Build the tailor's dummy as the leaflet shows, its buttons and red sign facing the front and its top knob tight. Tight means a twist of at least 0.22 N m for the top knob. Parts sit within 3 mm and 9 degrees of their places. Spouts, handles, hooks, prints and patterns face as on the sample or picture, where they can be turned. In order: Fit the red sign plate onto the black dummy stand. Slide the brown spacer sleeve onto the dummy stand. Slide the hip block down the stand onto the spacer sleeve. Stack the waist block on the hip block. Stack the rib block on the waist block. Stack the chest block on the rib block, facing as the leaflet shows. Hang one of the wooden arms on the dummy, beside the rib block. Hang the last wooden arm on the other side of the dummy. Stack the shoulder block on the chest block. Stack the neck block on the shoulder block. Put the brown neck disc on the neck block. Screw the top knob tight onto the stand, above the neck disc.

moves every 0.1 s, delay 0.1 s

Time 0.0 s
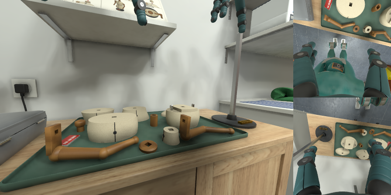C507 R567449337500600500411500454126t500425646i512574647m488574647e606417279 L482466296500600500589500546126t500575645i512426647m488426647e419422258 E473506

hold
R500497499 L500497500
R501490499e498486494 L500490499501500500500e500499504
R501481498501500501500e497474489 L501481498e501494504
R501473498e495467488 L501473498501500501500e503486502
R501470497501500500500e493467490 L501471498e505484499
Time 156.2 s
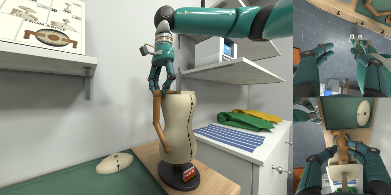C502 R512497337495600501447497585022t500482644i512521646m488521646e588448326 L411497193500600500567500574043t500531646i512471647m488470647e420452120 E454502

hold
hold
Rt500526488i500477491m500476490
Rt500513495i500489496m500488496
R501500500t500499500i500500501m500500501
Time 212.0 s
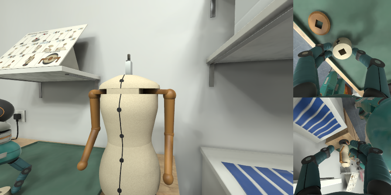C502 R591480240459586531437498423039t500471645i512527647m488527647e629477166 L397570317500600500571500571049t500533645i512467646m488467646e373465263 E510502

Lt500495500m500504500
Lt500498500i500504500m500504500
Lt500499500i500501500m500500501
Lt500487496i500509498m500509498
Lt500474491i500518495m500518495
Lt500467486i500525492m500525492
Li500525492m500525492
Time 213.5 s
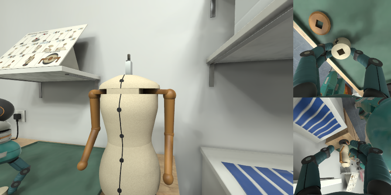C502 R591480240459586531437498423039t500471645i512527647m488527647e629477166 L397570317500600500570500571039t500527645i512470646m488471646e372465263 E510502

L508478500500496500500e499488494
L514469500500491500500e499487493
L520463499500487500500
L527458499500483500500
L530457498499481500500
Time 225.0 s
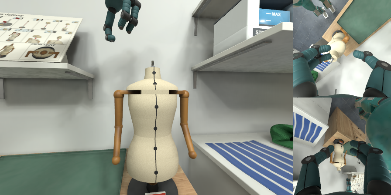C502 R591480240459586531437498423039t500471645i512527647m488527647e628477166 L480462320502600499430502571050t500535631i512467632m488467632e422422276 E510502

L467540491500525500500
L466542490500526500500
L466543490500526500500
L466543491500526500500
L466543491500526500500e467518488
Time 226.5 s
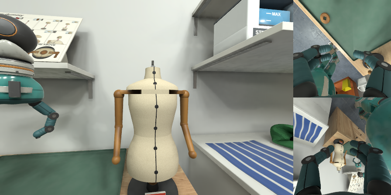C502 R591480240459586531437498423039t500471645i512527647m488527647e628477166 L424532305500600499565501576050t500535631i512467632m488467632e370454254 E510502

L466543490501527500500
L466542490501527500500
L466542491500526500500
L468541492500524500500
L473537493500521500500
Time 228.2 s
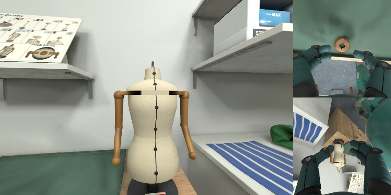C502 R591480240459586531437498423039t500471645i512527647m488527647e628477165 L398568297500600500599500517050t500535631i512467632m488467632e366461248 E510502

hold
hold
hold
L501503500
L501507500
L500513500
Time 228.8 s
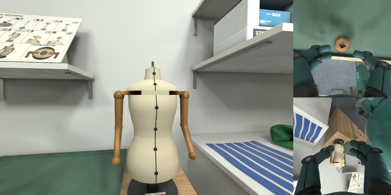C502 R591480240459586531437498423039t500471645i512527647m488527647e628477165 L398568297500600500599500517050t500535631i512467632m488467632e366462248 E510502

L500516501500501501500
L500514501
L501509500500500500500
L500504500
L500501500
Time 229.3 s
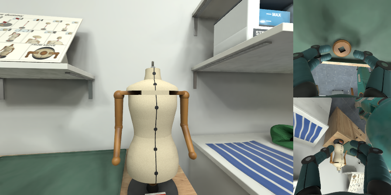C502 R591480240459586531437498423039t500471645i512527647m488527647e628477165 L398574297500600500599500516050t500535631i512467632m488467632e367464253 E510502

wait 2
L500501500
L500502500
L499504501
L499505501
L500505500
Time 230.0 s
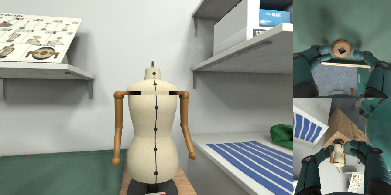C502 R591480240459586531437498423039t500471645i512527647m488527647e628477166 L398576297500600500599500516050t500535631i512467632m488467632e367465254 E510502

L500505500
L500505500
L500505500
L500505500
L500499500
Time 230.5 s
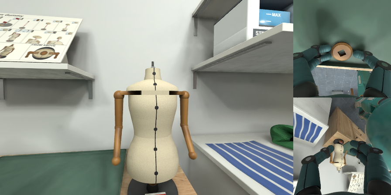C502 R591480240459586531437498423039t500471645i512527647m488527647e628477166 L398578297500600500599500516050t500534631i512467632m488467632e368466255 E510502

L500497501t500500501i500500501m500499501
hold
hold
hold
hold
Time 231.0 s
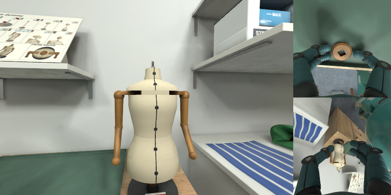C502 R591480240459586531437498423039t500471645i512527647m488527647e629477165 L398578297500600500599500516051t500535632i512467633m488466633e368465254 E510502

L500500500501501500500
L500501500
hold
L500501500
hold
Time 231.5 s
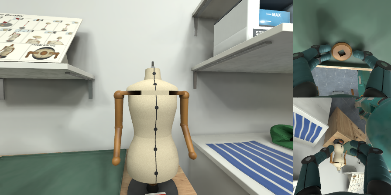C502 R591480240459586531437498423039t500471645i512527647m488527647e628477165 L398578298500600501599500515051t500535632i512467633m488466633e367465254 E510502

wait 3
L500501500
L499503499
L499503499
hold
hold
Lt500495498i500505498m500505498
hold
Lm500505499
Lt500503501m500505500
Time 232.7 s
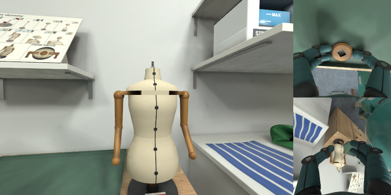C502 R591480240459586531437498423039t500471645i512527647m488527647e628477166 L398578297500600501599500515045t500531630i512470631m488469631e367466255 E510502

Lt500502501m500501500
Lt500499500i500503499m500502499
Lt500497500m500501499
Lt500497499i500503499
hold
Lt500496499i500504500m500503500
L500500500t500496499
L500499500
hold
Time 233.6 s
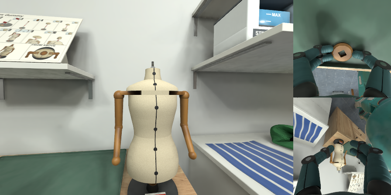C502 R591480240459586531437498423039t500471645i512527647m488527647e628477165 L398579297500600501599500515042t500531630i512472631m488472631e367466254 E510502

L500499500
hold
hold
hold
L500498500
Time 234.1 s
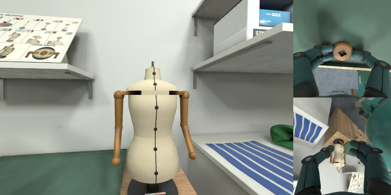C502 R591480240459586531437498423039t500471645i512527647m488527647e628477165 L398578297500600501599500515041t500531630i512473631m488472631e367466254 E510502

L501494500
L504486501
L508479502500502500500
L516472504500504499500
L523466506500505500500
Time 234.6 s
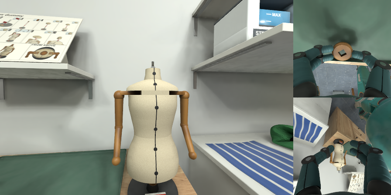C502 R591480240459586531437498423039t500471645i512527647m488527647e628477166 L402569298500600501599500512041t500531630i512473631m488472631e367463251 E510502

L530463508500507500500
L535462509499508500500
L537462510499508500500
L536461510500508500500
L535460510500508500500e513487516
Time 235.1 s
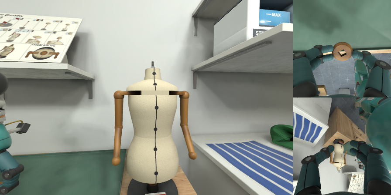C502 R591480240459586531437498423039t500471645i512527647m488527647e628477165 L418551303500600501600500500041t500531630i512473631m488472631e369459254 E510502

L534460510500508500500
L533460510500507500500
L533459510499506500500
L533459510499506500500
L533458511500507500500
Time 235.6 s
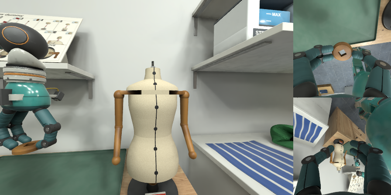C502 R591480240459586531437498423039t500471645i512527647m488527647e629477166 L437526309500600501599500486041t500531630i512473631m488472631e378451265 E510502

L533458510500507500500
L533459510500506500500e525482516
L534460510500506500500
L534460510500507500500
L535463510499507500500
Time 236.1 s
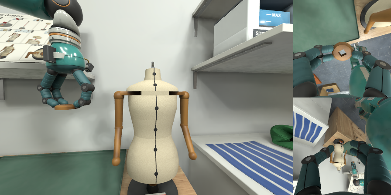C502 R591481240459586531437498423039t500471645i512527647m488527647e628477165 L454507314500600501597501475041t500531630i512473631m488472631e389445272 E510502

L537462511500506499500
L539463511500506499500
L539464510500506500500e539484513
L540465510500506500500e542484511
L540465511500506500500e544486509
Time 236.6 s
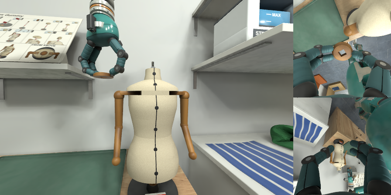C502 R591480240459586531437498423039t500471645i512527647m488527647e629477165 L474486319500600500593500464041t500531630i512473631m488472631e407437281 E510502

L540466511500506500500
L540469511501505500500
L540476512501504500500
L539482513500504500500
L533492512i500504498
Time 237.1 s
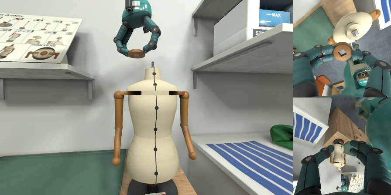C502 R591480240460586531437498423039t500471645i512527647m488527647e628477165 L495470325500600500589500455041t500531630i512473631m488472631e432431285 E510502

L525500510501501500500
L514503507
L505504503
hold
hold
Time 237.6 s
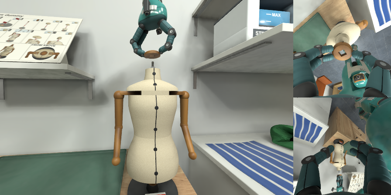C502 R591480240459586531437498423039t500471645i512527647m488527647e628477165 L505470329500600501588501453041t500531630i512473631m488473631e447433286 E510502

hold
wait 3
L501501502
L501502504
hold
hold
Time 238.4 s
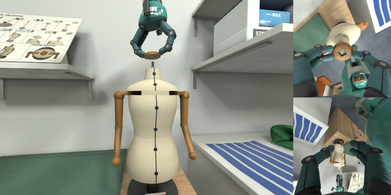C502 R591480240459586531437498423039t500471645i512527647m488527647e628477165 L505471330500600501588501453041t500531630i512473631m488473631e448433286 E510502

hold
L500500500
L500502501499500500500
L501504502498500500500
L501505503498499499500
L501504502
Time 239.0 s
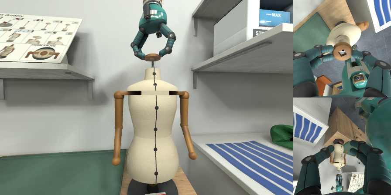C502 R591480240459586531437498423039t500471645i512527647m488527647e628477165 L505472331500600499588500453041t500531630i512473631m488473631e448434286 E510502

L500505501499500500500
L500506500
L501506500
L501505500
L500506501
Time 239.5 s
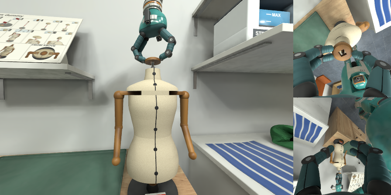C502 R591480240459586531437498423039t500471645i512527647m488527647e628477165 L505475331500600498589499454041t500531630i512473631m488473631e448436287 E510502

L499506501
L499506500
L500506500
L500505501
L500505501
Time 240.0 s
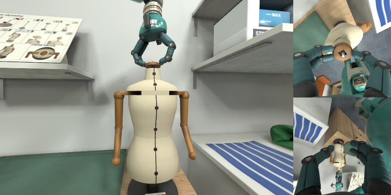C502 R591480240459586531437498423039t500471645i512527647m488527647e628477165 L505478331500600498589499454041t500531630i512473630m488473631e447437288 E510502

L500506501
L500508501
L500508500
L500499501
L499495501i500501500
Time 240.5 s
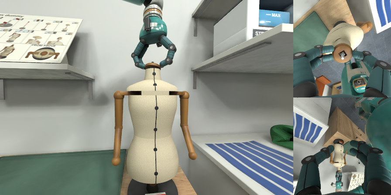C502 R591481240459586531437498423039t500471645i512527647m488527647e628477166 L505480331500600498589499454041t500532630i512475630m488472631e446438289 E510502

hold
hold
hold
hold
L501498500
L500497500501499498500
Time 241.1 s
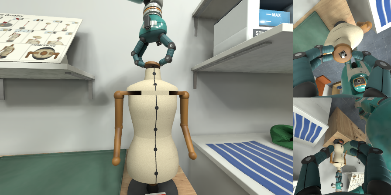C502 R591480240459586531437498423039t500471645i512527647m488527647e628477165 L505478331500600498589499454041t500531630i512474630m488472631e447437288 E510502

L500497499503499497500
L499499499504500495500
L500500499504500494500
L500500500504499494500
L500500499504499494500
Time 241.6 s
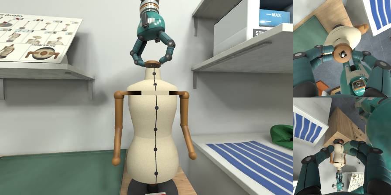C502 R591480240459586531437498423039t500471645i512527647m488527647e629477165 L506478331509599505589494455041t500531630i512474630m488472631e439436288 E510502

L500500499503500495500
L499501499503500495500
L500502500
L500503500501500498500
L501504500
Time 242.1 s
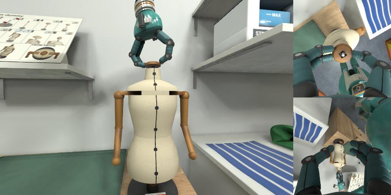C502 R591480240459586531437498423039t500471645i512527647m488527647e629477165 L506478331516598509588490455041t500531630i512474630m488472631e433436288 E510502

L500504500
L500504500
L500504500
hold
hold
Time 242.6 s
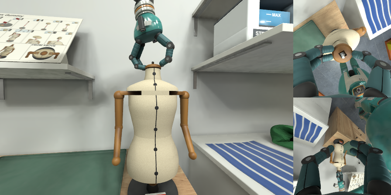C502 R591480240459586531437498423039t500471645i512527647m488527647e629477165 L506480331516598509588490454041t500531630i512474630m488472631e432437288 E510502

L500500500t500496498i500501500m500504498
hold
Lt500496499m500504499
Lt500500503i500497505m500501503
Lt500512513i500484514m500487513
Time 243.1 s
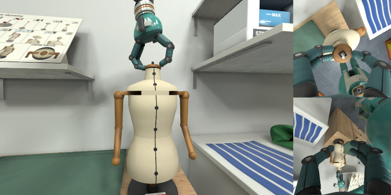C502 R591480240459586531437498423039t500471645i512527647m488527647e628477165 L506480331516598509588490454041t500531630i512474630m488472631e432437288 E510502

Lt500528517i500466517m500468517
Lt500536512i500462511m500463512
Lt500532503i500469503m500469504
hold
Li500492499m500492499
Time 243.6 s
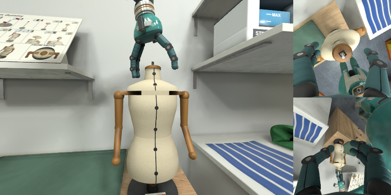C502 R591480240459586531437498423039t500471645i512527647m488527647e628477165 L506480331516598509588490454122t500570647i512431647m488431647e432437288 E510502

hold
Lt500501500
Le500505503
Le500513507
Le500518509
Le501520509
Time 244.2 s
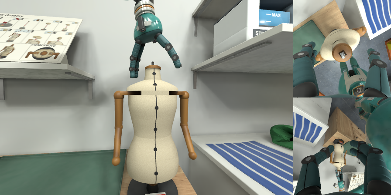C502 R591480240459586531437498423039t500471645i512527647m488527647e628477165 L506480331516598509588490454126t500575645i512426647m488426647e432440290 E510502

Le502520509
Le504520509
Le505521508
L499500501e506520508
L499500501e504513505
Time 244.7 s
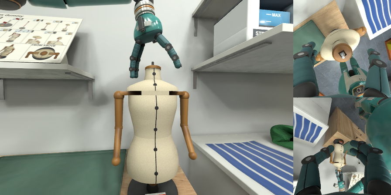C502 R591481240459586531437498423039t500471645i512527647m488527647e628477165 L506480331516598509588489454126t500575646i512426647m488426647e434451294 E510502

hold
hold
L500497499501499501500t500497500i500504500m500503500
L500493499t500488500i500512500m500512500e500491497
L499486499e500484494
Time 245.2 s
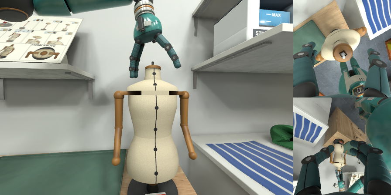C502 R591480240459586531437498423039t500471645i512527647m488527647e628477165 L506480331516598510589490455126t500574646i512427647m488427647e435453295 E510502

L496480498t500490499i500510499m500510499e499482493
L489480493t500493499i500511499m500510499e490483493
L480487489t500494500i500511500m500511500e478487493
L468498485t500494500i500512500m500512500e463496493
L460507481t500494500i500513500m500512500
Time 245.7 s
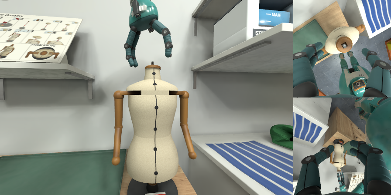C502 R592480240459586531437498423039t500471645i512527647m488527647e628477166 L501472328515598510589491455097t500559645i512445646m488445646e430445292 E510502

L455515479t500492500i500512500m500512500
L454518478t500492500i500512500m500512500
L454520479500498500500t500491500i500512500m500512500
L455522482499496500500t500491500i500505500m500506500
L456525486499491500500t500491500i500505500m500505500
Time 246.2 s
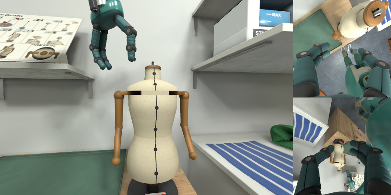C502 R591480240459586531437498423039t500471645i512527647m488527647e628477165 L475480316516598511590491457065t500547646i512465647m488464647e398451283 E510502

L457529490499486501500t500491500i500504500m500504500
L458532494499481501500t500497500i500501500m500501500
L458535497498478501500t500497500i500504500m500504500
L459536498498476501500t500497500i500501500m500502500
L459535498498476501500t500495500
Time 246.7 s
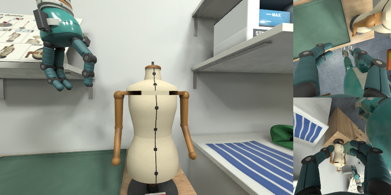C502 R591480240459586531437498423039t500471645i512527647m488527647e628477165 L452497312511598513599491487053t500538646i512469647m488468647e379457269 E510502

L459535498499477501500t500495500
L459535498499477501500t500499500i500501500m500501500
L459535498498476501500t500496499i500504499m500504499
L459534500498475500500t500498500i500501500m500499500
L458533503499474500500i500499500m500499500
